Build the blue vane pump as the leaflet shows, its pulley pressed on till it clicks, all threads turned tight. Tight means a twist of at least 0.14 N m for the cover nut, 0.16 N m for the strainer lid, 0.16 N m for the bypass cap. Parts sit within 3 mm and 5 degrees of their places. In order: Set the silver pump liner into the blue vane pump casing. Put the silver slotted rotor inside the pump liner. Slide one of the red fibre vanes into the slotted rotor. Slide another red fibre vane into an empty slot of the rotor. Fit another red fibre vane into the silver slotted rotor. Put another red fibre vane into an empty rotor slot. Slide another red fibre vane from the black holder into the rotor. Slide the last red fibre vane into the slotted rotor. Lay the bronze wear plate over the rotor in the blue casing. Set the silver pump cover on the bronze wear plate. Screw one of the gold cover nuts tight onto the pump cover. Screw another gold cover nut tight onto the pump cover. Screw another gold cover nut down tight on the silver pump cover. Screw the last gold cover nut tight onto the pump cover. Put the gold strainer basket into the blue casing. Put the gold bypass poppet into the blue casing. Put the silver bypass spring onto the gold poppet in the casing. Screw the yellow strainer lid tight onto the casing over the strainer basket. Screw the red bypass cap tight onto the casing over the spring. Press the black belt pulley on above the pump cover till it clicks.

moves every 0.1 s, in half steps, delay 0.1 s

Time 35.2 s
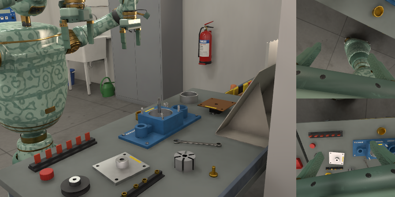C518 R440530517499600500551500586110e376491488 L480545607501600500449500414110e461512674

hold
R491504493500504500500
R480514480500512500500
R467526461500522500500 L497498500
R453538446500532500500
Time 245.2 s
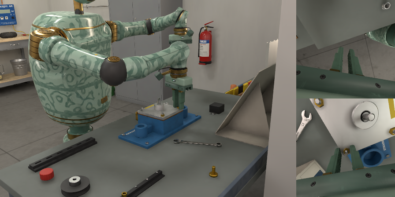C518 R528598530499600499437500578022e473547486 L541568635500600499404500472013e502529694

R499498502502390501500
R500498500500386500500
R500500500500384500500e504480498
R499498502500386500500
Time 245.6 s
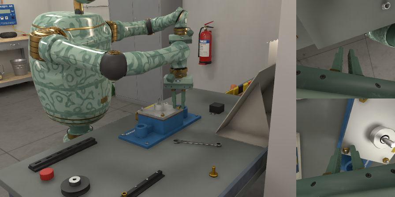C518 R529598530499600500401499510022e473542485 L541568635500600499404500472013e502529694

R499498502500386500500
R499498502500386500500
R498498499501384498500
R498498499501386498500
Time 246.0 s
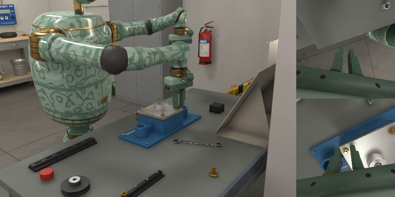C518 R528598531499600499426498433022e474537485 L541568635500600499404500472013e502529694

R498500499500386500500
R499500502500386500500
R499498502500386500500
R500498500501386498500
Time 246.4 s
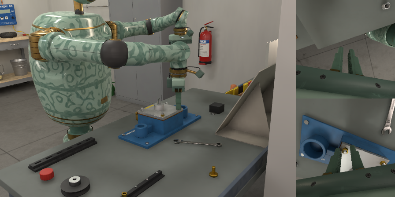C518 R528598530499600499500499400022e475533485 L541568635500600499404500472013e502529694

R500500500500386500500
R498500499500386500500
R500498500500386500500
R500498500501384498500
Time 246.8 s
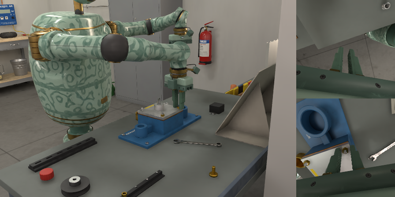C518 R528598530499600499567500426022e475529485 L541568635500600499404500472013e502529694

R499498502500386500500e499492502
R499498502500392500500
R497500500500432500500
R498500499500474500500
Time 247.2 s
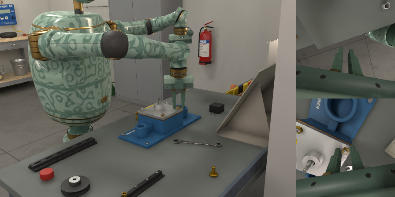C518 R529598530500600499600501505022e475526486 L541568635500600499404500472013e502529694

hold
R500498500500502500478
hold
hold
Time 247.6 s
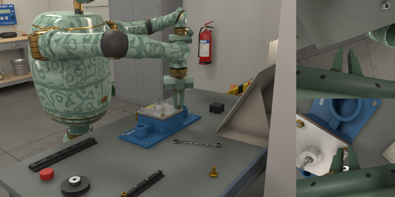C518 R529598530500600499600501510012e475526486 L541568635500600499404500472013e502529694

hold
R499498502500506500500
R499498502500546500500
R499498502500588500500
R499498502500608500500
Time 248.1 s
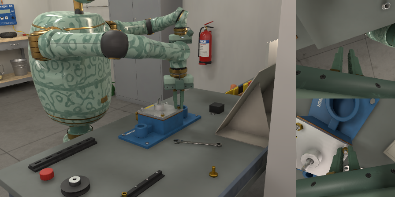C518 R529598530499600499600501504012e475526486 L541568635500600499404500472013e502529694

R500498500500614500500
R500498500500614500500
R500498500500614500500
R500498500500614500500
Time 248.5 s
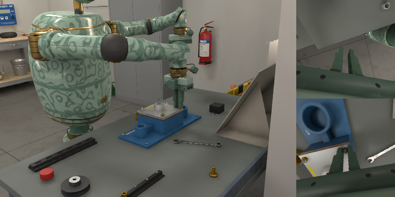C518 R528598530499600499566500425012e475529486 L541568635500600499404500472013e502529694

R500498500501614498500
R501498498501614498500
R501498498500614500500
R501498498500614500500e497526498
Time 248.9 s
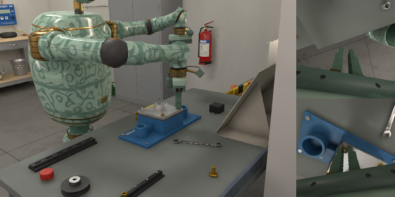C518 R528598531499600499500499400012e474533485 L541568635500600499404500472013e502529694

R501498498500612500500
R500498497500614500500
R501498496500614500500
R501498496500614500500
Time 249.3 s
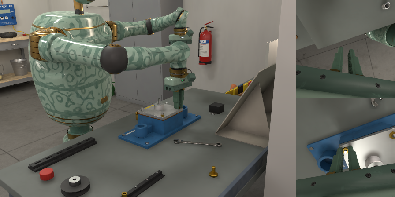C518 R528598531499600500420499440012e474538485 L541568635500600499404500472013e502529694

R501498496500608500500
R501498496499584502500
R498496496499556502500
R498496496498542499500
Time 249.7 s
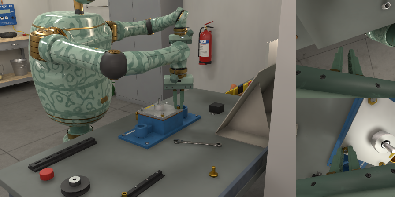C518 R529598531499600500401499510012e473542485 L541568635500600499404500472013e502529694

R498496496498540499500
R498498496500542500500
R498498496499540502500
R500498497499524502500
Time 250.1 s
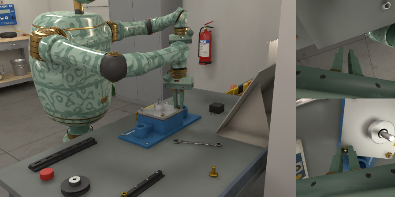C518 R528598531500600500408500538013e473544485 L541568635500600499404500472013e502529694

R500498497500510500500
hold
hold
R500498497500500500510
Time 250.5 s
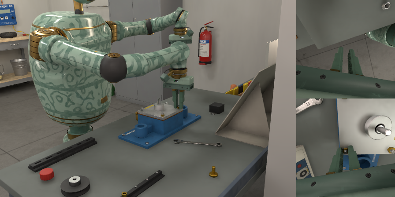C518 R528598531499600500412499548013e473544485 L541568635500600499404500472013e502529694

hold
hold
R499498502
hold
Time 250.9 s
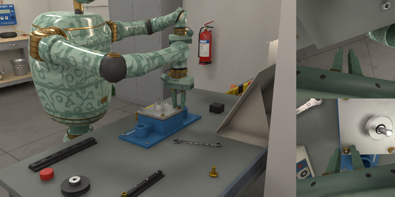C518 R529598530499600500412499548023e473544485 L541568635500600499404500472013e502529694

R499490502
R498480499500500500507
R495468491500494500500
R490464477498486499500
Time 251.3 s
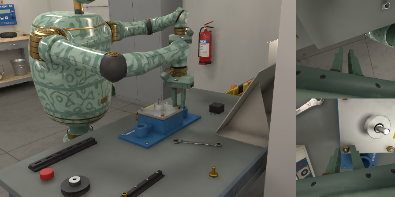C518 R528596530499600500412499548030e473543485 L541568635500600499404500472013e502529694

R476474443498466499500
R464486413500448500500
R459496402502442501500
R460498405499442502500
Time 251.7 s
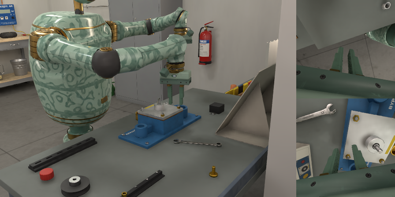C518 R524591519500600499404500527030e467538475 L541568635500600499404500472013e502529694

R458504404499440502500
R456508400499438502500
R457514396500436500500
R457516396500436500500
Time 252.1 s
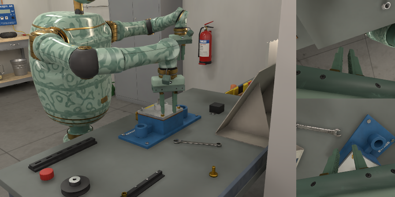C518 R515591499499600499401499483030e454535462 L541568635500600499404500472013e502529694

R456518394500436500500
R457518396499436502500
R457518396499436502500
R457518396498436499500
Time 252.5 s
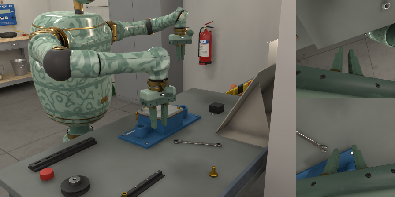C518 R507595479499600500416499445030e439533453 L541568635500600499404500472013e502529694

R456518397498436499500
R456518397500436500500
R456518397500436500500
R457518396500436500500
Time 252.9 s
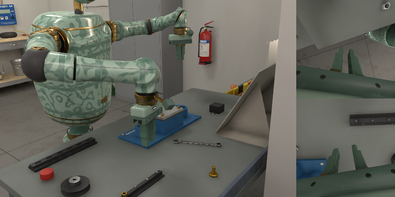C518 R497599455499600500456499410030e427532448 L541568635500600499404500472013e502529694

R457518396499436502500
R457518396498436499500
R458518401498438499500
R460518408500442500500
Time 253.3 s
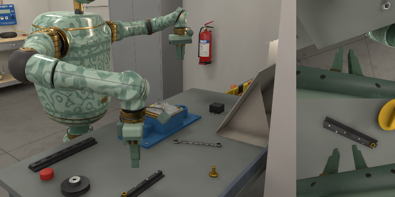C518 R488603433499600500500500400030e420532447 L541568635500600499404500472013e502529694

R470512431500456500500
R483506456498470499500
R493502479
R496500495499496502500
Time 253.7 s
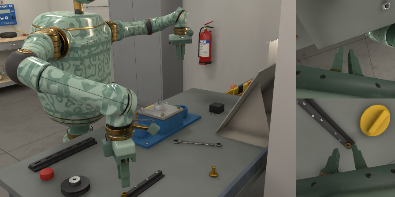C518 R481606417499600500533501406030e418533447 L541568635500600499404500472013e502529694

hold
hold
hold
hold
hold
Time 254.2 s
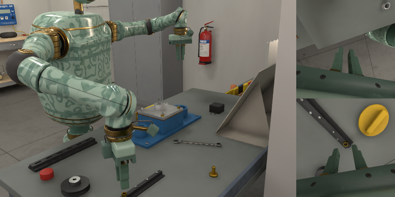C518 R481607417499600500534500406030e419533447 L541568635500600499404500472013e502529694

R502498501
hold
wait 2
R500516500
R500530500500502500500
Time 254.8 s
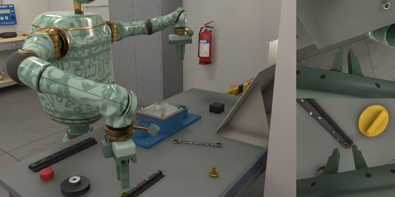C518 R481606417499600500534500406030e419533447 L541568635500600499404500472013e502529694

R500536500
R500530500
R498522499
R500514500
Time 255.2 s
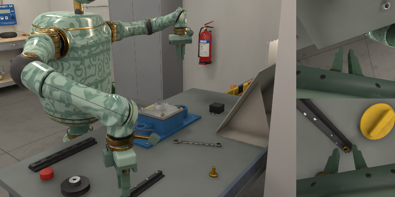C518 R481613417498600500534501406030e421536447 L541568635500600499404500472013e502529694

hold
hold
hold
R497498500500500500470
